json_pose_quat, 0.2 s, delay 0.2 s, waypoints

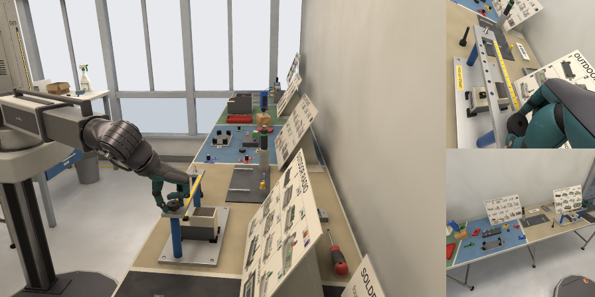R 675 -271 169, 2 -1 -100, 74 67 1, 12, tips 15 26 122, 15 69 123, 6 36 87, -9 31 78, -18 32 70. Base. Camera 913 -995 587, -14 93 -34, 99 13 -3
{"arm": {"position": [0.675, -0.271, 0.169], "rotation": [0.009, 0.403, 0.915, -0.001], "gripper": 0.012, "thumb": [0.015, 0.026, 0.122], "index": [0.015, 0.069, 0.123], "middle": [0.006, 0.036, 0.087], "ring": [-0.009, 0.031, 0.078], "little": [-0.018, 0.032, 0.070]}, "base": [0.000, 0.000, 0.000]}

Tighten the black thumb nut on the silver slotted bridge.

{"arm": {"position": [0.675, -0.270, 0.169], "rotation": [0.009, 0.492, 0.870, 0.000], "gripper": 0.000, "thumb": [0.016, 0.037, 0.118], "index": [0.017, 0.056, 0.121], "middle": [0.006, 0.035, 0.084], "ring": [-0.009, 0.030, 0.073], "little": [-0.016, 0.031, 0.066]}}
